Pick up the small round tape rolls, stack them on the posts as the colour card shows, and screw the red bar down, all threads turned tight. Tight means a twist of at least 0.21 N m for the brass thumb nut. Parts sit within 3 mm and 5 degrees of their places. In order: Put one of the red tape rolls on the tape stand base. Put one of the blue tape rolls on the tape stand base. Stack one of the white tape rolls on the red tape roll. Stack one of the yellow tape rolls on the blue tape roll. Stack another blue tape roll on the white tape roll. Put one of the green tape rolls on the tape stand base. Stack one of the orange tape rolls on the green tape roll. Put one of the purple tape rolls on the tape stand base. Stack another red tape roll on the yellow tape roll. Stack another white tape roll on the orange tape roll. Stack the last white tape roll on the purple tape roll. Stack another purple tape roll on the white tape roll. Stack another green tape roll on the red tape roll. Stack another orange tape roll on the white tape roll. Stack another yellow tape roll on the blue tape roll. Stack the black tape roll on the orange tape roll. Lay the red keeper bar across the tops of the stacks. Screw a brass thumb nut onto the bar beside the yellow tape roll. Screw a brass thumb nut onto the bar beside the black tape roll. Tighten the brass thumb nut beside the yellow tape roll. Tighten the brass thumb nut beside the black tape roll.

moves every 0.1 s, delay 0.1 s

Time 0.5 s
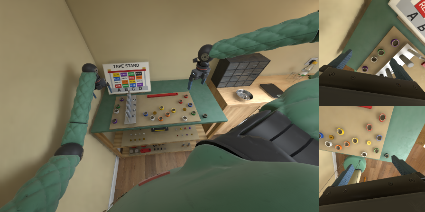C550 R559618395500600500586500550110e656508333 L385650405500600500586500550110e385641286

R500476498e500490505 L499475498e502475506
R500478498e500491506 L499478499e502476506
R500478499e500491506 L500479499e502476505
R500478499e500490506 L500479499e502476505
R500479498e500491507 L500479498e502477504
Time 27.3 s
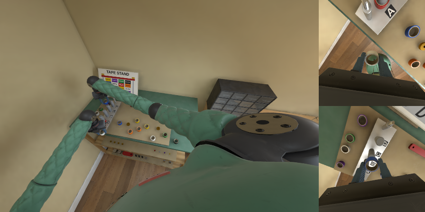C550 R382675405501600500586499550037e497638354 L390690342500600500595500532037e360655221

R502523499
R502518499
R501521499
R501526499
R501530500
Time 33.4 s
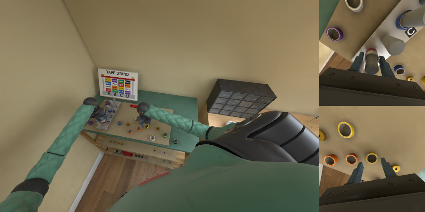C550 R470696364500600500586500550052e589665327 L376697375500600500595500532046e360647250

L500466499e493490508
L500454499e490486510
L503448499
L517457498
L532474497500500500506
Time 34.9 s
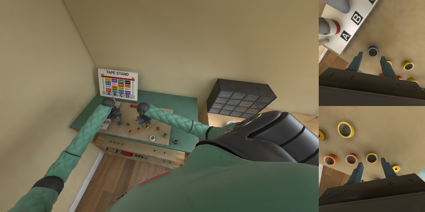C550 R470696364500600500586500550052e588665327 L410696373500600500595500532052e372655253

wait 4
L499498499
hold
L499499499
hold
hold
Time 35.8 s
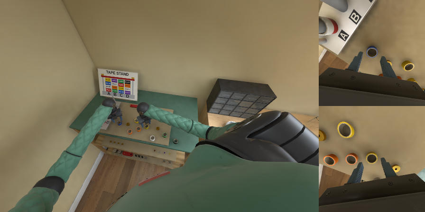C550 R470696364500600500586500550052e588665327 L409696373500600500595500532052e372655253

R499507499 L500507499
R499516500 L500516499
R500518500 L500519499
R500515499 L500516499
R499512499 L500512498e502499503
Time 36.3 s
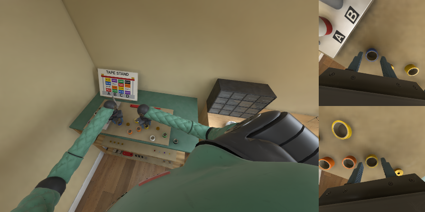C550 R470704365500600500586500550052e589666325 L409704373500600500595500532052e373656252

R499508499500500500478 L500508499500500500478
R500504499 L499503499
L500502498
hold
L500499499
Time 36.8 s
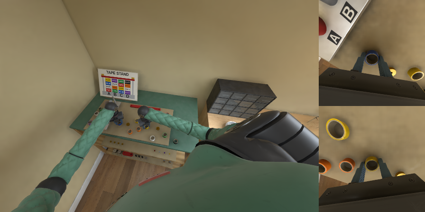C550 R470706365500600500586500550037e589667325 L409706373500600500595500532037e373656252

R500500498500500500492
R500499499 L499498499500500500492
R498491499 L498490498
R494481501 L495480495
R482473507 L486475487500499499500
R469473512 L474475478
R459477517 L466480472500498500500
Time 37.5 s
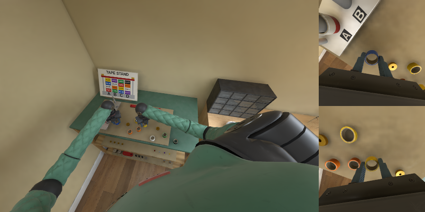C550 R462697368500600500586500551037e580667329 L403698368500600500594500533037e367655247

R454482520 L461485468500498500500
R454485520e448495524 L461489468500498500500
R453485521 L462490468500498500500
R453485521 L468491471500498500500
R455485520 L474491477
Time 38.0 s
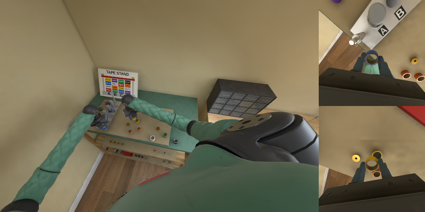C550 R438689379500600500586500550037e555664340 L385692352500600501593500537037e357651230

R455485520 L480493482499499500500
R455485521 L486495488e491493493
R454486521 L494496494
R455486521
R455485521
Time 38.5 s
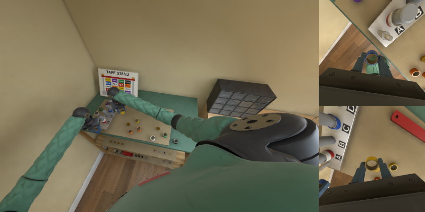C550 R413683390500600500586500551037e529657348 L378690347500600500593500538037e353648224

R456485521
R456485520
R456485520
R461487517
R469489514
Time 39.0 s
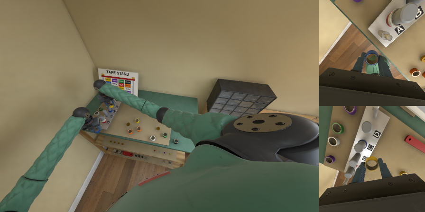C550 R389676401500600499586500550037e505644353 L378690347500600500593500538037e353648224

R478491511
R484493508
R492495504
hold
hold
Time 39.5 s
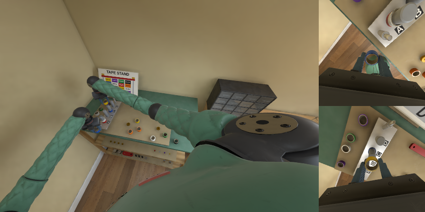C550 R382673405500600500586500550037e497638354 L379690347500600500593500538037e353648224

hold
hold
hold
R502498501 L502499500
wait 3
R502509499
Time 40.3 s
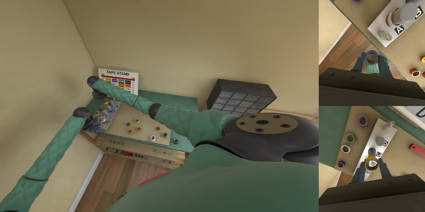C550 R382673405500600500586500550037e497638354 L379690347500600500593500538037e353648224

R502519499
R502521499
R502516500
R502516500e494496500
R501518499
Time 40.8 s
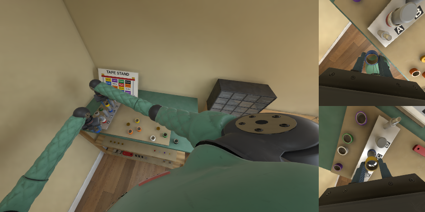C550 R382683405500600500586500551037e498640352 L379690347500600500593500538037e353648224

R501522500
R502526499
R502522499
R502515499500500500510
R502507500500500500509
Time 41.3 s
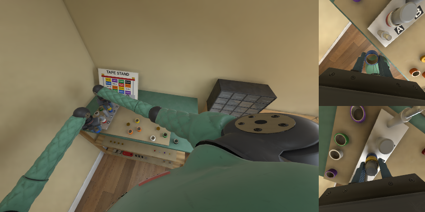C550 R382695405500600500586500550037e497642350 L379690347500600500593500538037e353648224

R502502500
hold
R501496499
R501483499
R502468499
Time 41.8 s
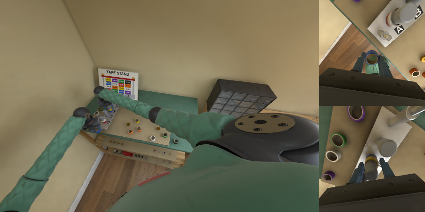C550 R382696405500600500586500550046e497642350 L379690347500600500593500538037e353648224

R507457497
R516455492
R530473486
R544492480e536519500 L502496500
R551504477e544523496 L502484503
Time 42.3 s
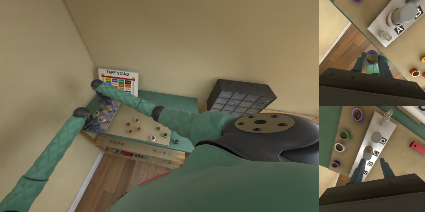C550 R391679401500600500586500551046e510647352 L379690347501600500593500538037e354649224

R552506477500500500506 L501470508500499501500
R550507476 L500460515
R549508476 L500461522500499500500e491481533
R549508477 L499472534e490476541
R549507477 L498486542500498500500e501483546
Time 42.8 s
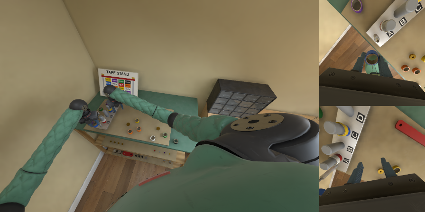C550 R417682389499600501586500551052e535659346 L378674355500600500592500539037e349641237

R550507477e545510492 L499496541500498500500
R550507478e551500502 L499500535
R551507477e554495505 L500501526501499500500
R552506476e557488508 L501500519
R551507475e554490503 L501499509
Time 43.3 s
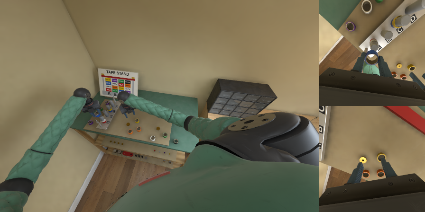C550 R442686376499600501586500551052e565659345 L377673373501600500591500541037e353638251

R550507476e549494494
R549507476
R548506477
R549507476
R549507476
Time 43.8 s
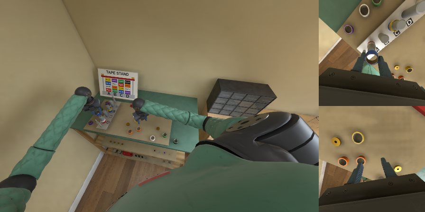C550 R468690365499600501586500550052e593656339 L376673375500600500591500541037e353638252

R549506477 L500499499
R549506477
R547506476
R546506477
R541505480
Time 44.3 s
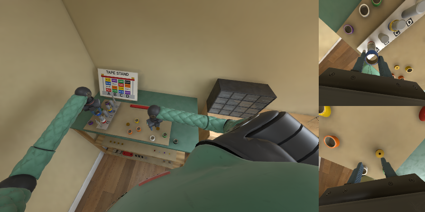C550 R494694353499600500586500550052e620647329 L376673375500600500591500541037e352638252

R534504483
R526503486
R518502490
R509500494
hold
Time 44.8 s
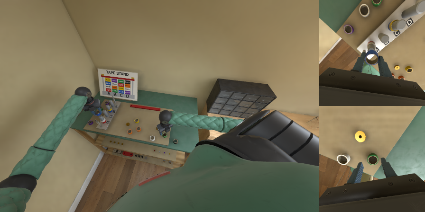C550 R508696347499600500586500550052e633639325 L376673376500600500591500541037e352638253

hold
R500499499
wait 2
R499499498 L499498498
hold
R499499498 L499499498
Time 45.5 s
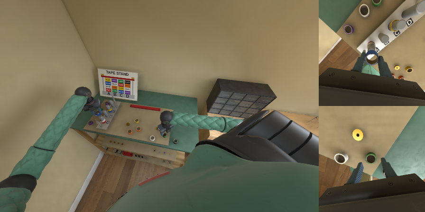C550 R509696346500600500586500550052e633639325 L375673375500600500591500542037e352638252

hold
hold
hold
L500510499
L500520499
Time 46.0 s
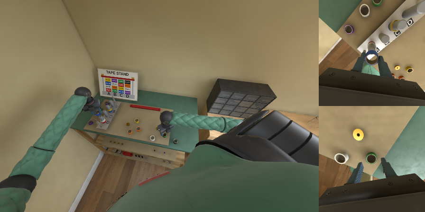C550 R509696346500600500586500550052e633639325 L375675375500600500591500541037e352638252

L500522498
L499518498
L499520498
L499521498
L500520499
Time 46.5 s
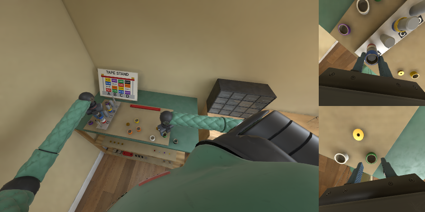C550 R509696346500600500586500550052e633639325 L375687375500600500591500541037e355642251

L500516499500499501510
L500509499500499501509
L500503498500500500500
hold
L499497498
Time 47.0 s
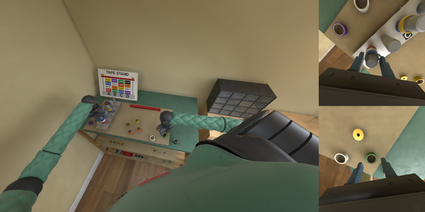C550 R509696346500600500586500550052e633639325 L375692375500600500591500542046e356643250

L499484499
L501469499
L505457497
L511455494500501500500e494489508
L526472489500503500500e499497505
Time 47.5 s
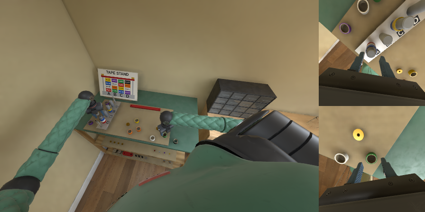C550 R509696346500600500586500550052e633639325 L378676374500600500591500541046e353640251

L540494483500504500506e507507500
L547510480500504500500
L545516481500504500500
L546519481500505499500
L545519482500505499500
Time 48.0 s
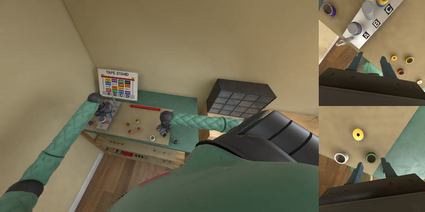C550 R508696346500600500586500550052e633639325 L401680366500600500594500534052e358646248

L545519481500504500500
L545519481500504500500
L543518482500504500500
L542517483500504500500
L538516484500504499500
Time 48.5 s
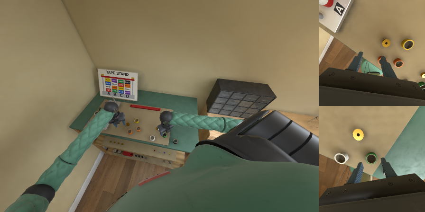C550 R508696346500600500586500550052e632639325 L424691357499600500596501527052e367655246

L531513486500503499500
L523509490500502500500
L517507492
L509503495500501500500
hold
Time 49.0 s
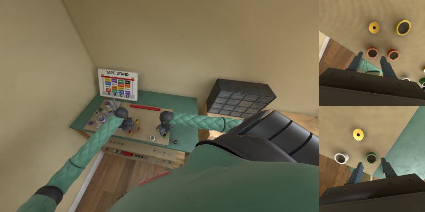C550 R508696346500600500586500550052e632639325 L436696353500600500597500523052e372659245

hold
hold
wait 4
R499507499 L499508499
R499516499 L499517499e502501501
R499518498 L500519499e502501501
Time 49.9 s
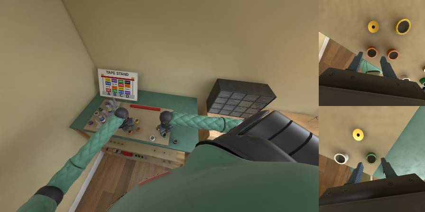C550 R508699346500600500586500550052e632641324 L436699353500600500597500523052e372659245

R499515499 L500515499
R499512499 L500512499
R499508499500500500477 L500508499500500500477
R500504499 L500504498
R500501499 L500502498
